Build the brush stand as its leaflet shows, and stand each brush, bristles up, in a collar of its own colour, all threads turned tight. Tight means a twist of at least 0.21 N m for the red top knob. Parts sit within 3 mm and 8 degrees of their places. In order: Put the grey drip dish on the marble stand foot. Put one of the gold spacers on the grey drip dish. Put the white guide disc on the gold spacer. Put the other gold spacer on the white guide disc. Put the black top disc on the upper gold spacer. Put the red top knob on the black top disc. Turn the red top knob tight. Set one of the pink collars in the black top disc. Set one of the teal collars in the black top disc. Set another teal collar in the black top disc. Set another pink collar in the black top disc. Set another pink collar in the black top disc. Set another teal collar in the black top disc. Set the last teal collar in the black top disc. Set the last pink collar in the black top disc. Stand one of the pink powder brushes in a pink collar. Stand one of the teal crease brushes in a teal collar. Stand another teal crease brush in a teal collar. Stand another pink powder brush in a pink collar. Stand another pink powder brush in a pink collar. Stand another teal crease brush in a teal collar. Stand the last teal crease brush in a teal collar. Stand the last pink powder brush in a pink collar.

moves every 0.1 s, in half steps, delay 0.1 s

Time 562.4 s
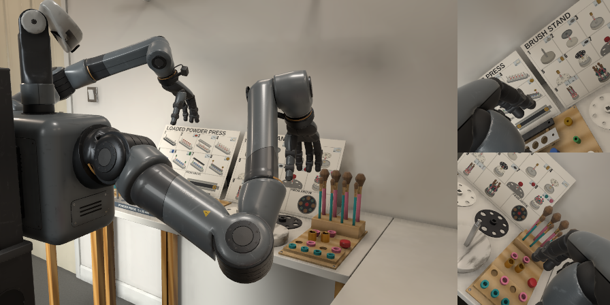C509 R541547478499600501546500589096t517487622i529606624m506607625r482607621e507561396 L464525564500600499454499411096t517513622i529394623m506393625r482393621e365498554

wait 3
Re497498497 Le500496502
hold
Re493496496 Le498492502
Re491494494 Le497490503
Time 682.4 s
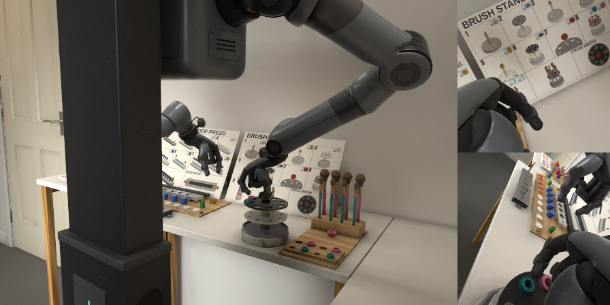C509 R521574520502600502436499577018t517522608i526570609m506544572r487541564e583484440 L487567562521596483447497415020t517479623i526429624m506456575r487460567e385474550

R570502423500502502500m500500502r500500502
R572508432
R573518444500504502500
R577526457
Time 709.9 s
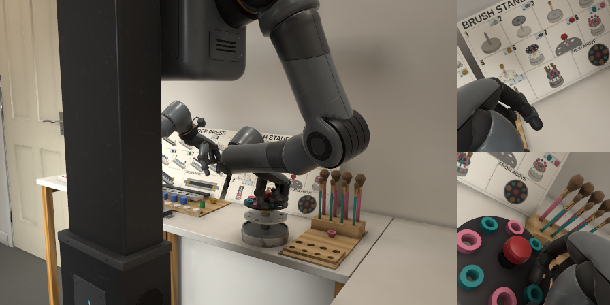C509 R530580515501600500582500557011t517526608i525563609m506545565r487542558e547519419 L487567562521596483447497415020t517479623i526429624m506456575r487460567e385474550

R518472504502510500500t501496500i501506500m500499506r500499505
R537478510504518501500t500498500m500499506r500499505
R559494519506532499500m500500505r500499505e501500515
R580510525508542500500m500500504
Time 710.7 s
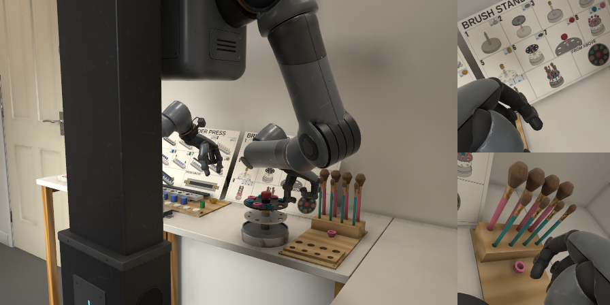C509 R555579523501600508599498515018t517522607i526570609m506544574r487540566e545520425 L487567562521596483447497415020t517479623i526429624m506456575r487460567e385474550

R573538522511546498500e491502551
R565546520510546500500e486500556
R554554516508544500500e483500560
R542556513508540500500
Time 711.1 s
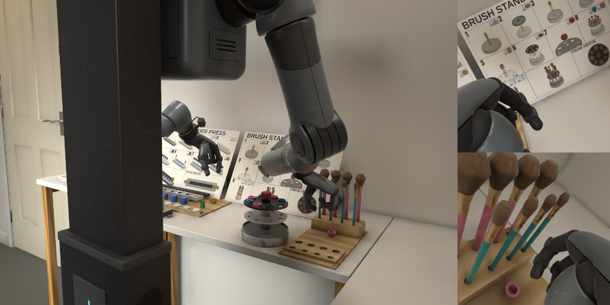C509 R571588528505599515598498479018t517522607i526570609m506544575r487540566e543520436 L487567562521596484447497415020t517479623i526429624m506456575r487460567e385474550

R529546508506530499500
R518532504504520499500
R508516502502510498500
hold
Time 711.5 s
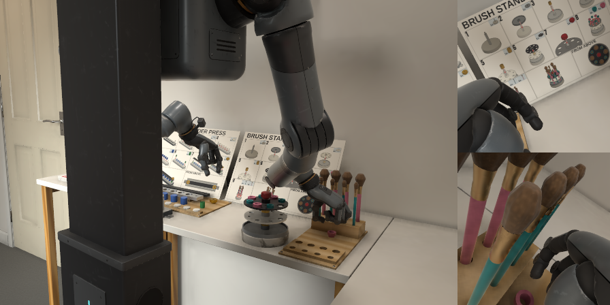C509 R577596530508598517592499461018t517522607i526570609m506544575r487540566e540520446 L487567562521596483447497415020t517479623i526429624m506456575r487460567e385474550

R500500500500500500500
hold
R500502500
R503510497
R507520495
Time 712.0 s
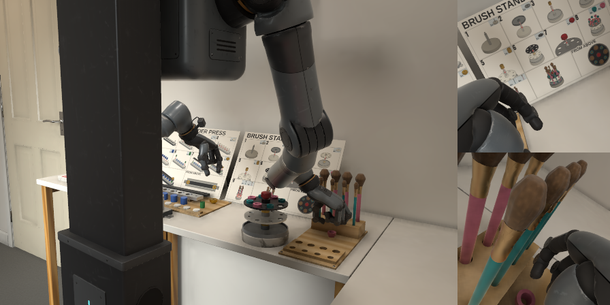C509 R577598530509598517591499459018t517522607i526570609m506544575r487540566e539520447 L487567562521596483447497415020t517479623i526429624m506456575r487460567e385474550

R507526495
R505526497t500503500i500497500
R502524498t500505500i500495500
R500520498i500495500
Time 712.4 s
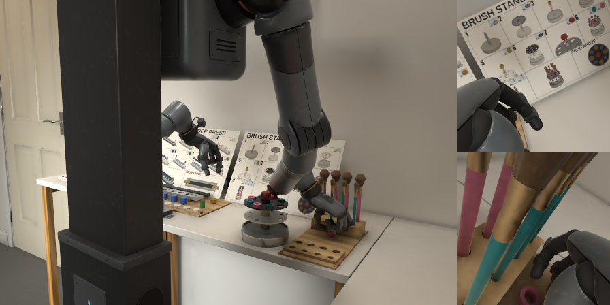C509 R578603530509598517591499460016t517523608i526569609m506544575r487540566e539519449 L487567562521596483447497415020t517479623i526429624m506456575r487460567e385474550

R500512498t500503500i500495500
Rt500502500i500495500
Ri500495500
Rt500499500i500498499
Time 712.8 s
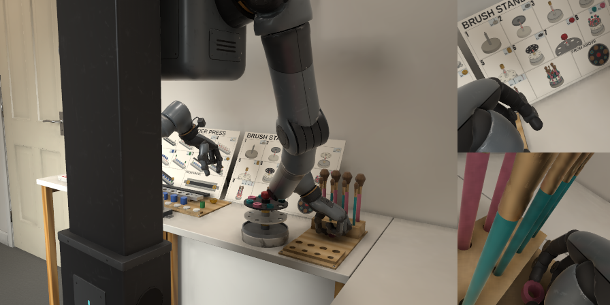C509 R578605530509598517591499460010t517527608i525563610m506544575r487540566e538519451 L487567562521596483447497415020t517479623i526429624m506456575r487460567e385474550

Rt500501499i500498498m500500497r500500497
hold
Rt501505498i500496498m500500497r500500497
Rm500500497r500500497
